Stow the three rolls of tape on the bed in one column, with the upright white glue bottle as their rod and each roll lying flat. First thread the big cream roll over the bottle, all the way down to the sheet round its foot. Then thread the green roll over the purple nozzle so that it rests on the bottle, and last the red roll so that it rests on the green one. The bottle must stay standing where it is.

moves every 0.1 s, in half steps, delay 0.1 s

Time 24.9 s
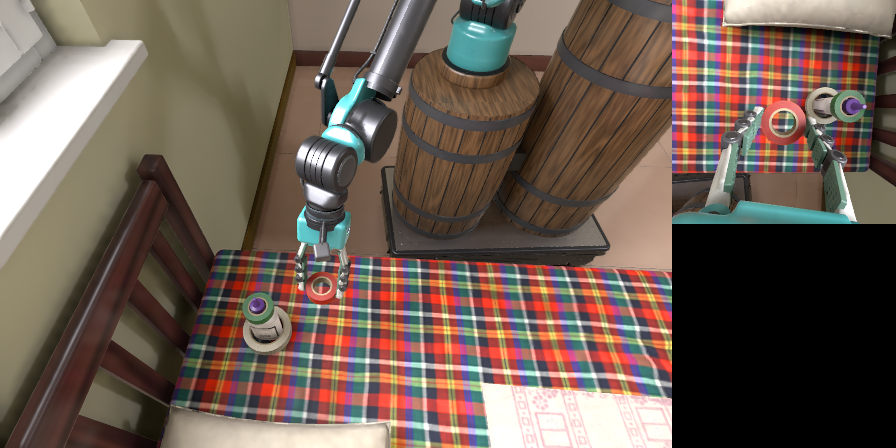C554 R485657334493595469403501525061

R395488488499508503500
R401498488499506503500
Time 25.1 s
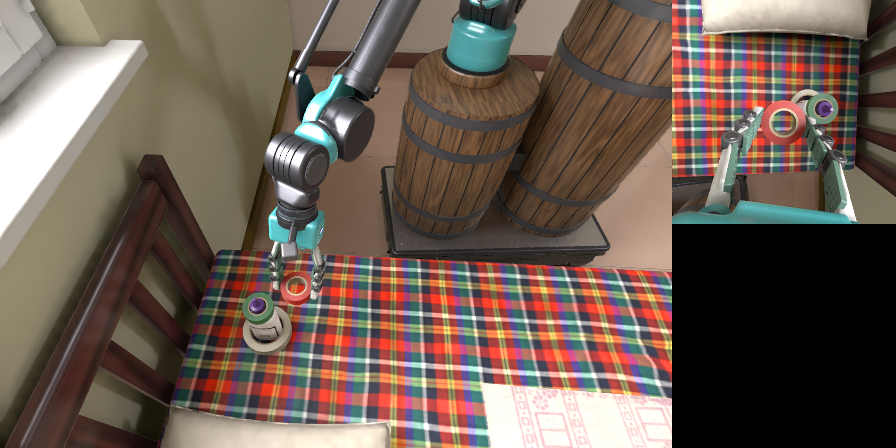C554 R474655333492595470404501528061

R425502490
R452502494498502501500
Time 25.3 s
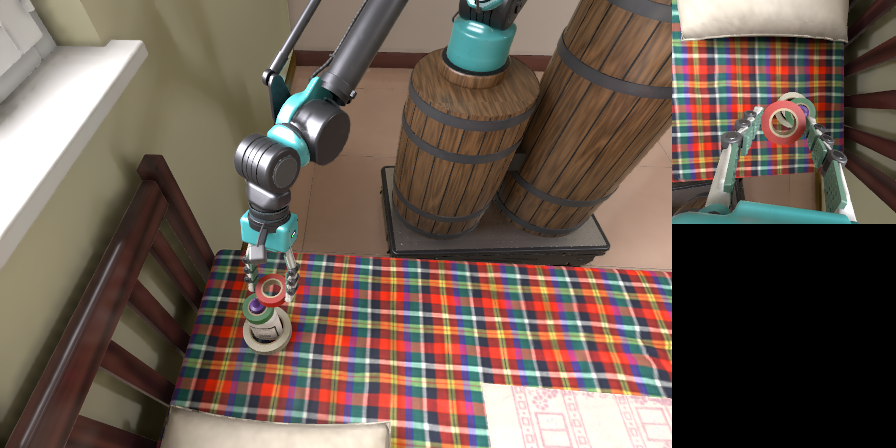C554 R462655331491595470405500530061

R476500497
R492500501
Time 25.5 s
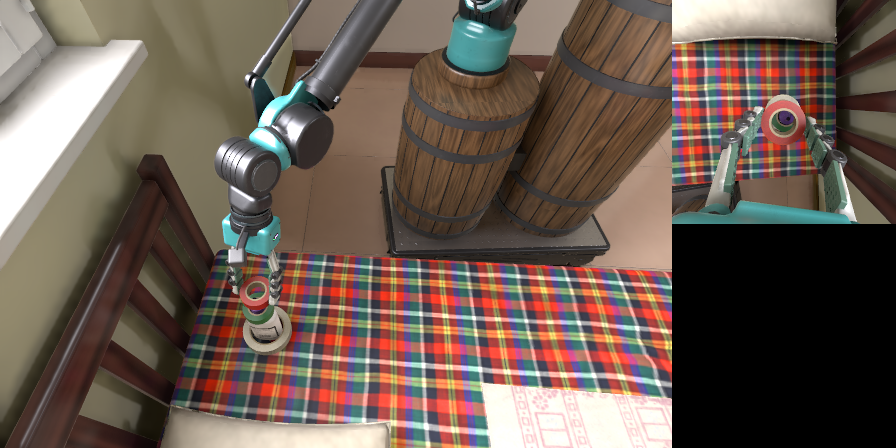C554 R457655330491595470405500531061

R500498500
R500496500
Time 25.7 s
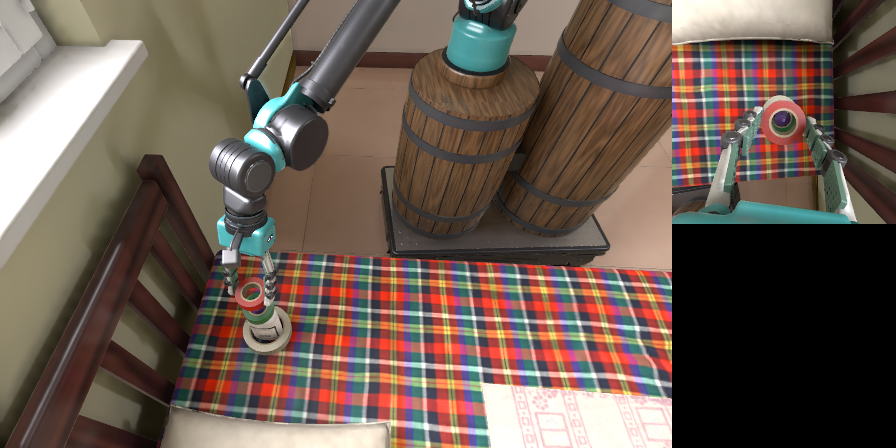C554 R455656330490595469405500531061

hold
hold
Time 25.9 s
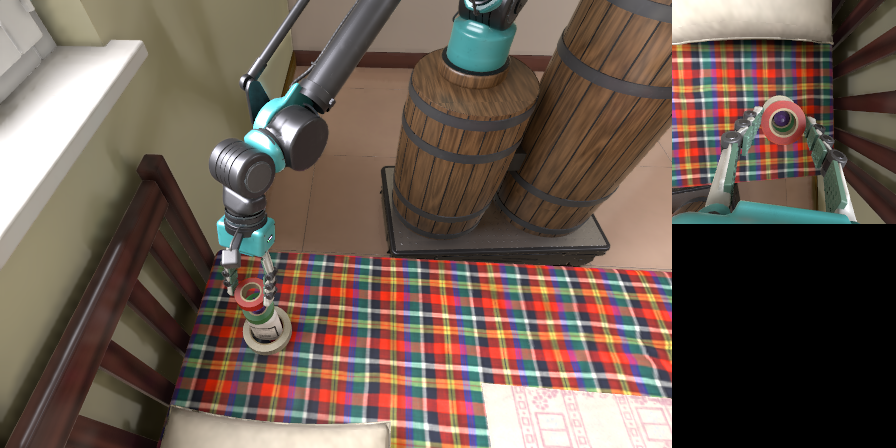C554 R455656330490595469405500531061

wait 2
R503514503
R503532503
